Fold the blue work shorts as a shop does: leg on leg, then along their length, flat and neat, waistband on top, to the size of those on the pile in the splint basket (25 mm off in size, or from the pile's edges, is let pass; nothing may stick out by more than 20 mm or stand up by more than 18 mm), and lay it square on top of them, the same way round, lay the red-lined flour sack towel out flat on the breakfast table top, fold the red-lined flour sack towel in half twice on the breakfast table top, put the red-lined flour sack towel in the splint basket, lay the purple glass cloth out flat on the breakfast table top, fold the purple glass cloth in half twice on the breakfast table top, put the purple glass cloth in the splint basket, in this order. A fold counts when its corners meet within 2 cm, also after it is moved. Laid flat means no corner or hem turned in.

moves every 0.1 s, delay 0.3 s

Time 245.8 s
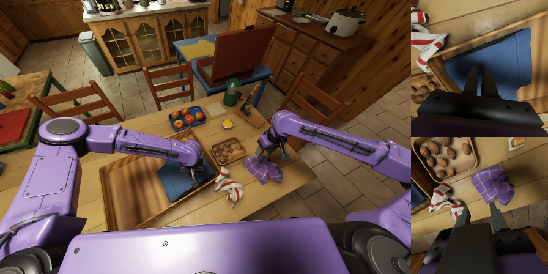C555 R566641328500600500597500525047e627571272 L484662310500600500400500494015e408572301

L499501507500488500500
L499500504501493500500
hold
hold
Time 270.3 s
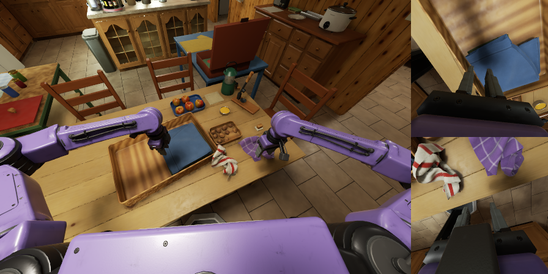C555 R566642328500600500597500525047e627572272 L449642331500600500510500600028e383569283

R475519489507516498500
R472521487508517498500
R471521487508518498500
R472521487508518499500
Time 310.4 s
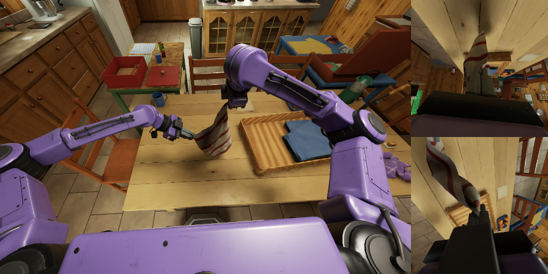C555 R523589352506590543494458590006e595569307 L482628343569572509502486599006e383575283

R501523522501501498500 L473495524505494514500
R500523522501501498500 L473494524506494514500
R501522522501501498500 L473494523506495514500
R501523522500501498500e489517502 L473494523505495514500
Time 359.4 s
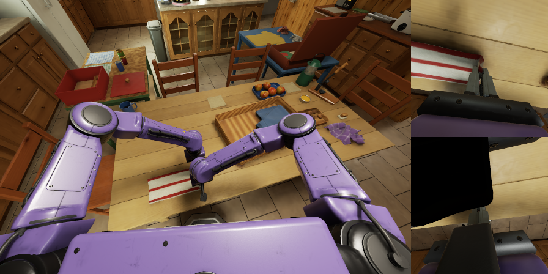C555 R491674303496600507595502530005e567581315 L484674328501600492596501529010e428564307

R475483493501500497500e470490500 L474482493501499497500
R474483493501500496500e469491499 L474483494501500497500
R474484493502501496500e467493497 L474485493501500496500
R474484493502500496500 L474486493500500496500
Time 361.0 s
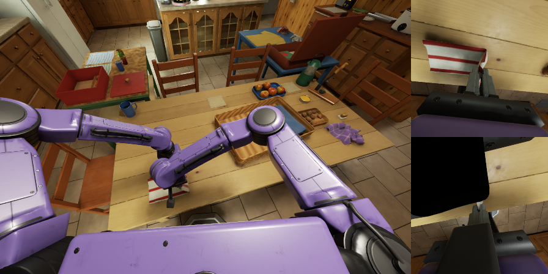C555 R468659297505599511595492529005e540573313 L461659321511599495595491530010e399550294

R502500501500501500500 L502500501 B500500506
L502500500 B500500507
R503500501 L503500501500501500500 B500500509
R504500501500501499500 L505500501 B500500511
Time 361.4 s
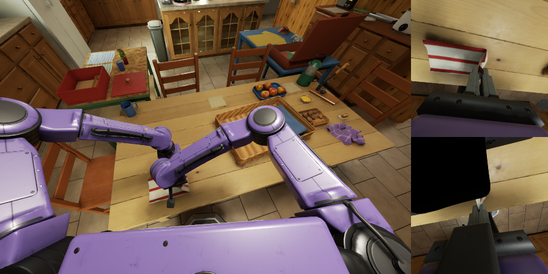C555 R469659297505599511595492529005e540573313 L462659321511599495595491530010e399550294

R505500502500502499500 L506500502500502500500 B500500512
R505500502500503500500 L508500502500502500500 B500500513
R506500502500503500500 L509500503500503500500 B500500515
R508500502500503500500e508501502 L510500504500503500500 B500500517
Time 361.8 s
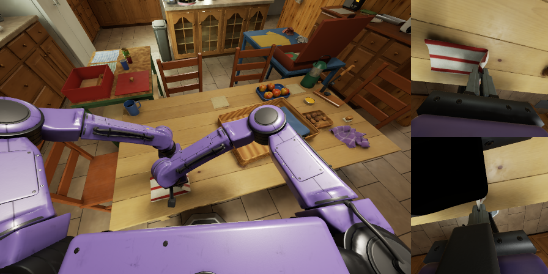C555 R470659297506599511596492528005e541572314 L463659322511599494595491529010e400551294

R509500503500503500500 L511500504500503500500 B500500518
R510500503500503500500 L512500504500503500500 B500500519
R510499504500504500500 L514499504500504500500 B500500520
R511500503500504499500 L515499504500504500500 B500500521
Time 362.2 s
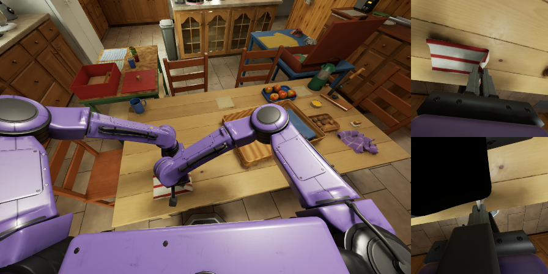C555 R472659298506599511597491524005e543571314 L466659323511599494596491525010e403551297

R512500503500505499500 L516500504500504500500 B500500522
R513500503500504500500 L517500504500504500500 B500500524
R514500504500505500500e513498503 L517500504500505500500 B500500525
R514500504500505500500e514500502 L518499505500505500500e512508507 B500500525
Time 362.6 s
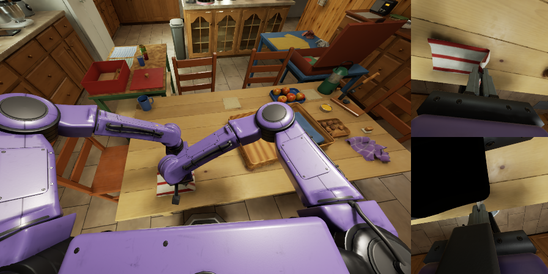C555 R476658299507599510598491519005e546571314 L471658325510599493597491521010e407551299

R515500503500505499500 L520500504500505500500e513508507 B500500525
R515500503500506499500 L521500504500506500500 B500500526
R516500503500506500500 L521500503501506499500 B500500526
R516500503500506500500 L521500503500506499500 B500500527
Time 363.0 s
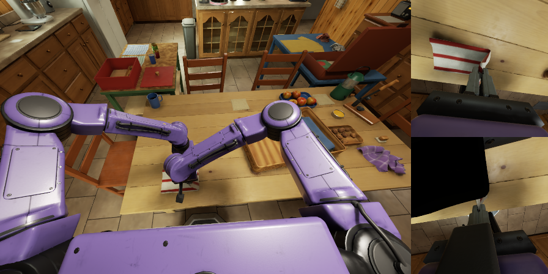C555 R480658301507599510599492513005e551570315 L477658326510599492598492515010e412553301

R517500503500505500500 L522500503500506499500 B500500527
R517500502500506500500 L522500503500506500500 B500500527
R517500502500506500500e515499500 L522500502500506500500 B500500526
R517500502500506500500 L523500502501506500500 B500500527
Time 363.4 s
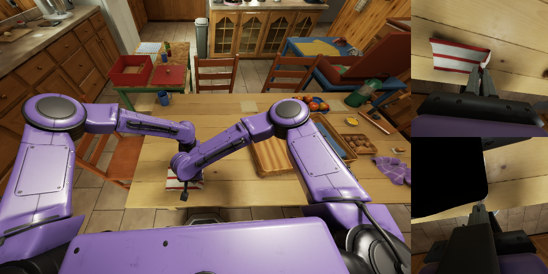C555 R486658302508599510599492506005e555569315 L484659327510599492599491508010e417555304

R517499502500506499500 L523500501500506500500 B500500527
R517499501500506499500 L522499501500506500500 B500500526
R517500500500506499500 L522499500500505500500 B500500525
R517501500500506500500 L522500500500505500500 B500500525
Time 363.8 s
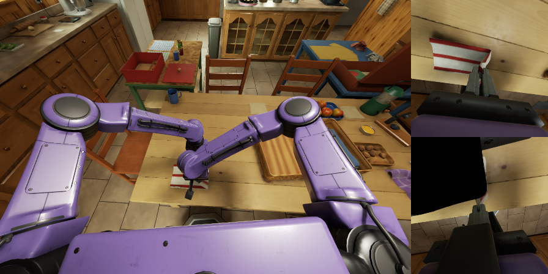C555 R491658302508599509600492500005e560567316 L491658328509599491600491502010e422557305

R517500500500506500500e517499499 L522500500500505500500 B500500525
R516500500500506500500 L521500500500506500500 B500500523
R516500500500505500500 L521499500501506500500 B500500522
R515500499500505500500 L520501498501506500500 B500500521
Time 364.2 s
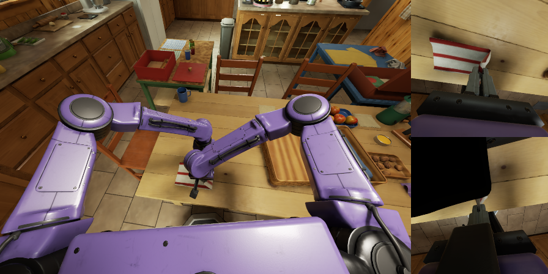C555 R497658303509599508599491493005e565565316 L499657328508599491599491495010e429558306

R514500499500505500500 L519500498500505499500e514507501 B500500521
R514499499500505499500 L518500498500505499500e512509501 B500500519
R513500499500505499500 L517500498500504500500 B500500518
R513500499499504499500 L517500498500504500500 B500500516
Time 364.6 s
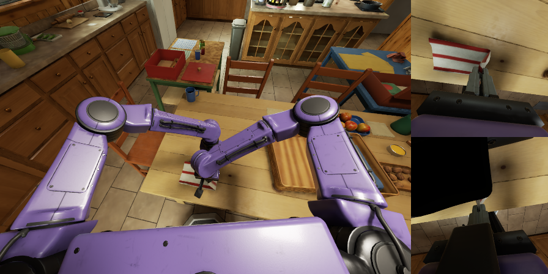C555 R503659303509599508599492485005e571565315 L507659328507599491599492487010e436561307

R512500498499504500500 L516500498500504500500 B500500515
R511500499500504500500 L515499498500504500500 B500500514
R510500499500504500500 L513500498500504500500 B500500512
R509500499500503500500e511500498 L512500498500503500500 B500500511
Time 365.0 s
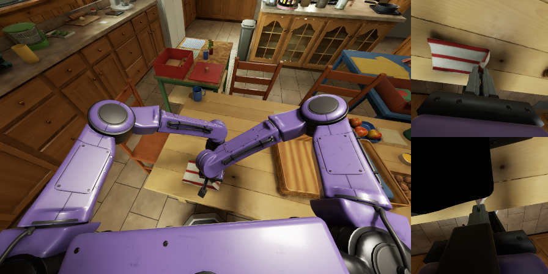C555 R508658302511599507598491480005e574564314 L513659328507599490598491482010e441563307

R508500498500503500500e511501498 L510500498500503500500 B500500509
R507500498 L509500498 B500500507
R506500498500502499500 L508500498500502500500 B500500505
R505499499500502500500 L507499499500502500500 B500500503
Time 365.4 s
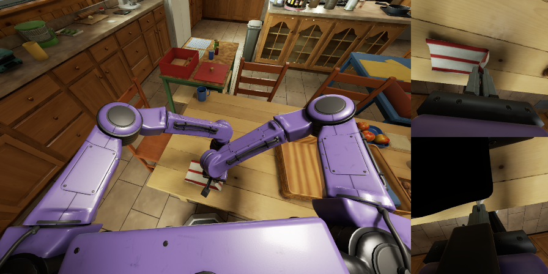C555 R511659302510599506597491476005e578564313 L518659327506599489597491477010e445565307

R504500500500502500500 L505499499
R503500500 L504500499
R503500499 L503500499
hold
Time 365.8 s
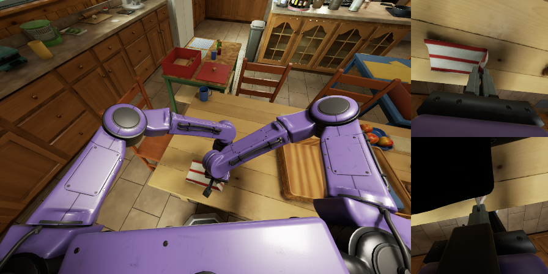C555 R513659302511599506596491473005e579564313 L521659326506599489596491474010e447565307

R502500499500501500500 L501500500500501500500
L501500500
R500500500
hold
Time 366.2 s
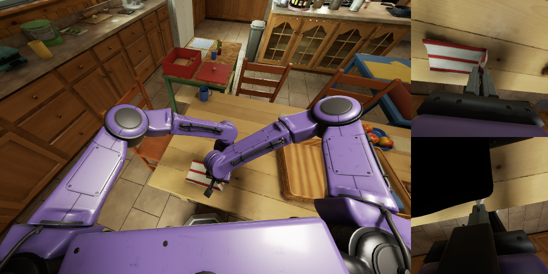C555 R514659302510599506596492472005e581564313 L522659326506599489596491474010e448566306

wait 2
R499500500 L499500500
R496502501500500498500 L495502501500500499500
R491504503499500497500 L490504503499500497500
R485507505499500495500 L484507505499499495500
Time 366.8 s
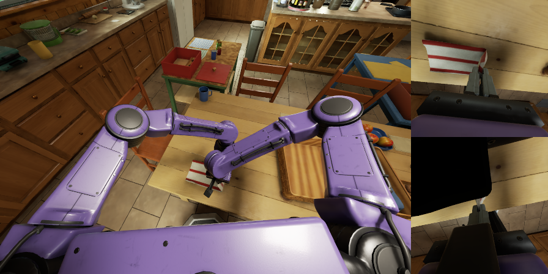C555 R514659302510599506596492472005e581564313 L522659326506599489596491473010e449566306

R480509507498500494500 L480509507498499494500
R478511507498501494500 L478511507498499494500
R478512506498501494500e466512505 L478512507498499494500
R479513506498501494500e467515504 L479513507498499493500
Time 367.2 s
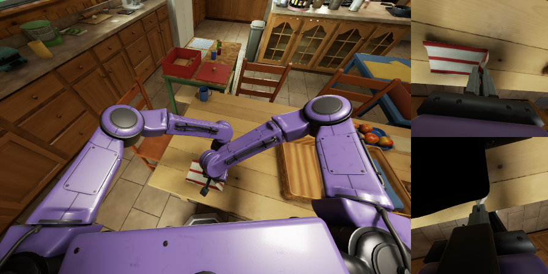C555 R511660303514599505595488472004e576564314 L518660327509599488596488474010e445566307

R480513506498500494500 L479514507498499493500
R479514507498500494500 L479515507499500494500e473515498
R479516506 L479516506499500495500
R480517506499500496500 L480516506500500496500
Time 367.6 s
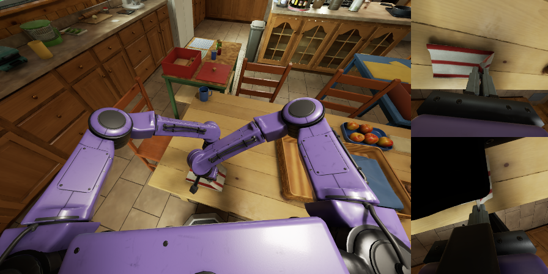C555 R504665305522597502593479471004e564568316 L511665330517597486595480475010e436570307

R481517506499500497500 L481517506500499497500
R482518506498500497500 L482518506500499497500
R482518506 L482519506500499497500
R483518507499501498500 L481519507500500497500
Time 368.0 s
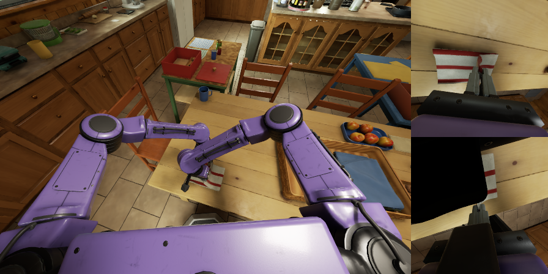C555 R497670307528596500592474472004e554573316 L504670332523596485593473475010e428574307

R482519506e481520493 L481519506
R482519506499500500500 L481519506501500500500
R481519506500499502500 L481519506502500502500
R481519507500499503500 L481519506
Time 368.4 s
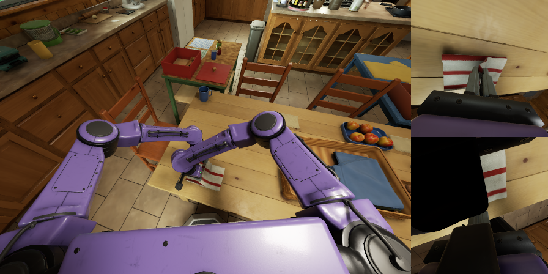C555 R490677309531595498591470472004e545578314 L497677334527595485592470476010e422579305

R482519506500500504500 L482519506502500503500
R485516505 L485516505
R489511504500500503500 L489511504502500502500
R494506502 L494506502
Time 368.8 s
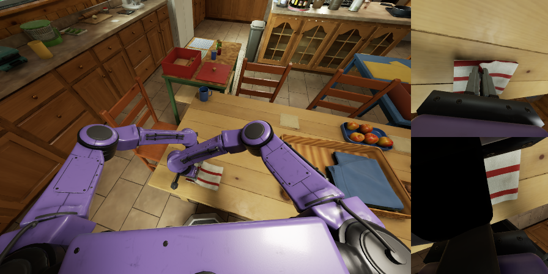C555 R483684312529596498592471472004e539585311 L490684336526596487593472475010e420583304

hold
L500500500
hold
hold
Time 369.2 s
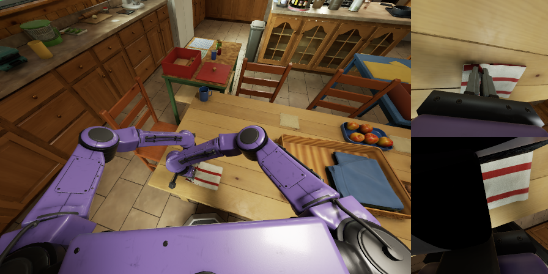C555 R480688313526596498593474472004e536589309 L487688337524596488593474475010e420584304

R499501500501500501500 L499501500500500502500
R498502500501500503500 L498502500501500504500
R497503500502500506500e509502503 L497503500501500506500
R496504501502500507500 L496503500502500507500
R496505500502500508500 L496503501502501508500
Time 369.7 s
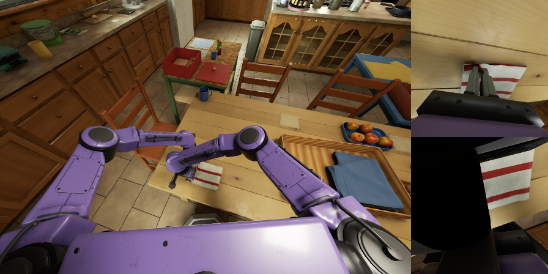C555 R480688313525597498593475472004e536589309 L487688337523597488594475475010e420584304

R495505501502499508500 L496503501503501508500
R496504500502499507500 L496503500502501507500
R497503500502499505500 L497502500502500505500
R498501500501500503500
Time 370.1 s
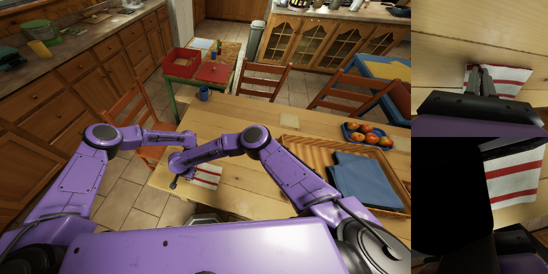C555 R478689313517598500594483472004e539590310 L485688338514599490595484474010e423583305

hold
hold
hold
R499500500500500500520 L499499500500500500517
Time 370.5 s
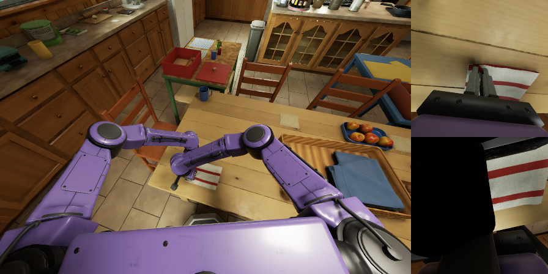C555 R477690313512599502596489472004e541590311 L484689338509599492596490473010e426581306

R498500500 L498499500
R496500501 L496499501
R495500501 L495500501e495504499
R496500501 L495500502
R497500501
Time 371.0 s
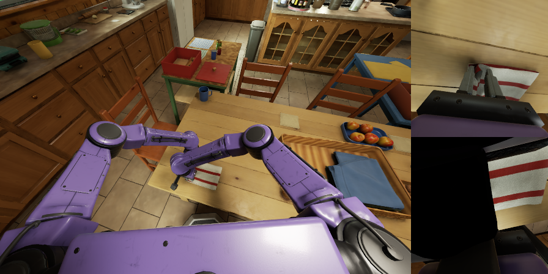C555 R477690313512599502595489472024e541590311 L484689338509599493596490473027e425581306

L498499501
hold
hold
hold
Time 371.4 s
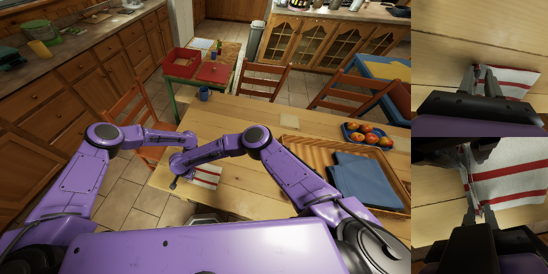C555 R476690313512599502595489472024e540590310 L483689338509599492596490473027e424582305

R497501501500500503500 L497501501501500502500
R494502502500500506500e508506500 L494502502503500505500
R491502502501500509500 L492503502504501507500
R490502502501500509500 L491502503504501508500
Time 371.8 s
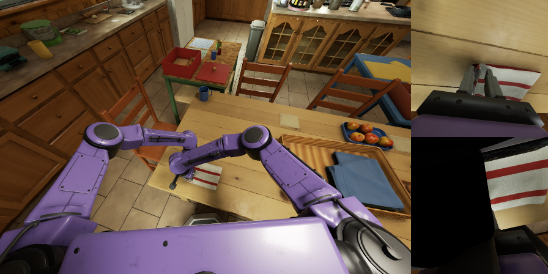C555 R475690314512599502596489472024e540590310 L482689338509599492596490473027e424582305

R490502502 L490502502502500506500
R490502503 L490502503
R491502503 L490503503
R492503502 L492504503
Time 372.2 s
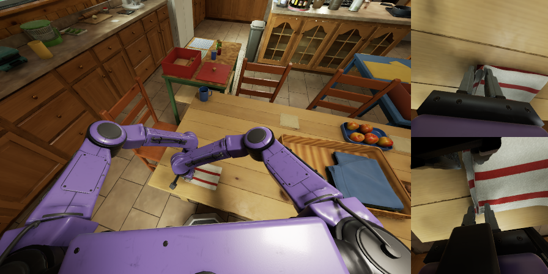C555 R472691314502600503596499472024e542592310 L479690339501600496596498472027e426580306

R494504501 L495504501
R497504501 L498505500
R499503500 L499504500
R500502500 L500503500
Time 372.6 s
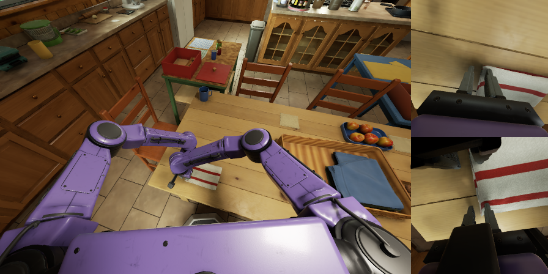C555 R469692315501600503596500472024e541593309 L476691340499600497596500473027e426580306

hold
hold
R500494500501500500504 L499494500
R500485500 L500486500
R502475500e509483508 L502475500
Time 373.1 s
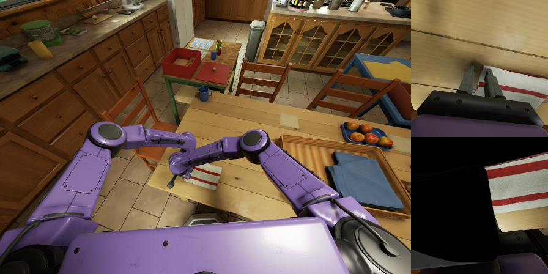C555 R469693316501600503596500472025e539594309 L476692340499600497596500473027e425581306

R505468498e513481509 L506469499499500500500
R513467496501500500500 L513467497
R520470493 L520470495498500501500
R527478492501500501500 L528478494499501502500e517489503
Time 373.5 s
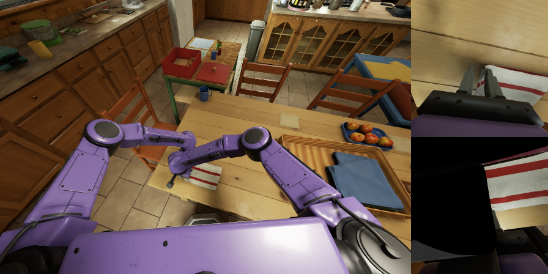C555 R469688315501600504596500472029e540590310 L476688340499600497596500473027e425578306

R531485490501500502500 L532485492500500503500e522496503
R535491490501500503500 L535491491501500503500e528498503
R536494489501499503500 L535494490501500503500e531497502
R536497489 L536496489501500503500e533500501
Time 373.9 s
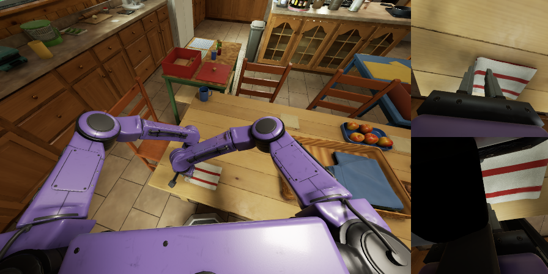C555 R475678314501600505596501472029e548583314 L482678339498600496596500473027e427571307

R534497490501500502500 L535497489501500503500
R528499492500500502500 L529498491
R521500494500500502500e523498498 L520499494500501502500
R511500497e514502498 L510500496
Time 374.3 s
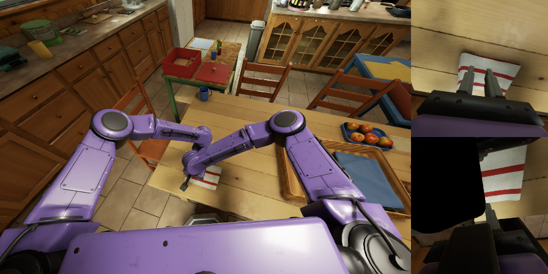C555 R487675310497600507596505473029e561578316 L494675336495600496596504473027e436571307

L504500498
hold
R500500500
L500500500
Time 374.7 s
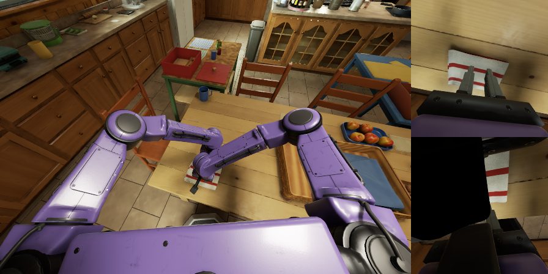C555 R495674308494600507596507473029e569577315 L502674333492600497596507472027e444571307

R501500499500500500516 L501500500500500500517
R506501498 L507500498
R512502496 L513501496
R520504494 L521504494
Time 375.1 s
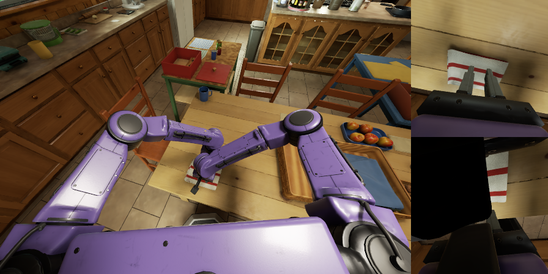C555 R495675307495600507596507473029e570577315 L503675333492600497596507472027e445572307

R525507493500500501500 L526507493501500501500
R526511493 L529512492
R525516493501500501500 L527516492
R521521494e516514494 L522521492e521523492
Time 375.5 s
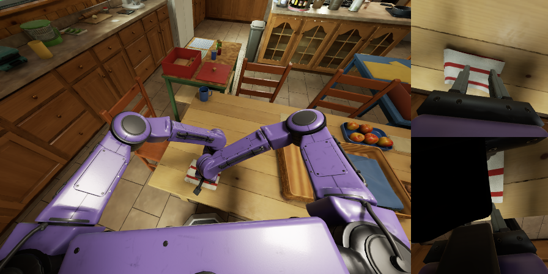C555 R499675306495600507596507473045e573577315 L506675332492600497596507472044e448572307

R517525496 L517524493e516528492
R510523497 L511522495e509527493
R505519499 L506518497e506522495
R502516499 L502516499e502516495
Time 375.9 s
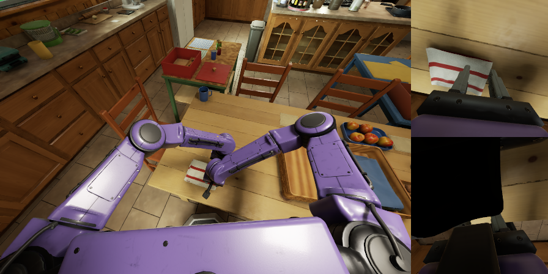C555 R507680304493599508596509473045e579579313 L515680329490600497596508472044e457578304

R501516500 L500517499e503514495
R500514500 L500515500e503512495
R500512500 L500512500
R500508500 L500508500
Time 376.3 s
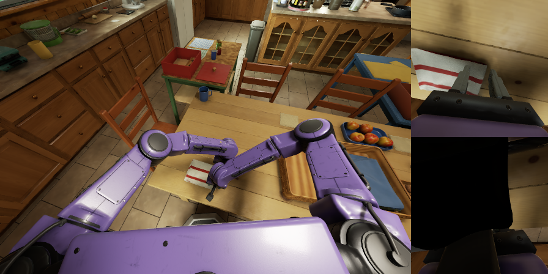C555 R510687304493599508596509473045e581584312 L518687328491600497596508472044e459586302

R500506500 L500506500
hold
hold
L500502500500500501500
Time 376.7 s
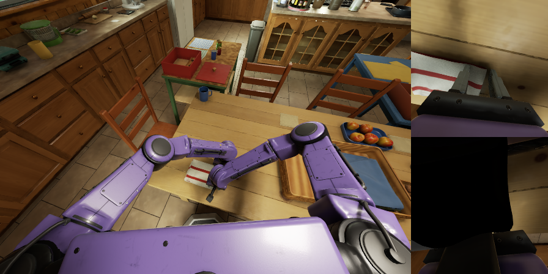C555 R510692303493599508596508473045e580587311 L519692328491600497596508472044e461590300

hold
hold
hold
R498501501500500500492 L497502501500500500492
